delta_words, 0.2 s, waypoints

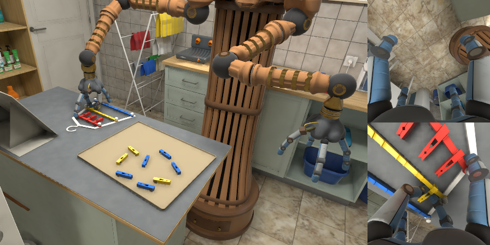R -472 684 1293, 0 100 -1, -85 0 53, 8, tips 0 -13 178, 120 0 175, 0 14 178, -116 0 177. L 502 554 737, 0 100 0, -95 0 32, 195, tips 0 110 179, 110 0 179, 0 -110 179, -110 0 179. Base. Camera 704, 3 50 86, 100 -6 0

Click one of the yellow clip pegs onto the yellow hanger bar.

R right 0 cw 1 open 3t500498500i500500500m500502500r500500500 L right 0 tipaway 0 B500500500
